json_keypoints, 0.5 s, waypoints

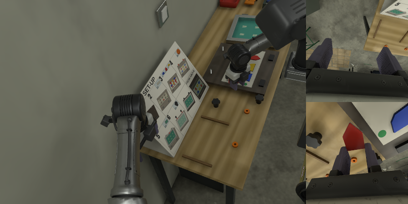R 393 -377 86, 0 0 -100, -51 -86 0, 33. L 521 160 341, 0 0 -100, 0 -100 0, 94. Base. Camera 169 467 1041, 43 -49 -75, -87 -46 -20
{"right": {"points": [392.9, -377.3, 206.4, 406.4, -354.6, 86.4, 379.7, -399.9, 86.3]}, "left": {"points": [521.2, 160.3, 460.8, 521.3, 103.3, 340.8, 521.3, 217.3, 340.8]}, "base": [0.0, 0.0, 0.000]}

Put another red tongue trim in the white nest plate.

{"right": {"points": [414.7, -479.7, 182.1, 414.6, -457.4, 62.3, 414.4, -500.2, 62.0]}, "left": {"points": [521.3, 159.8, 460.8, 521.3, 102.7, 340.9, 521.3, 216.7, 340.8]}, "base": [-0.5, 0.1, 0.000]}
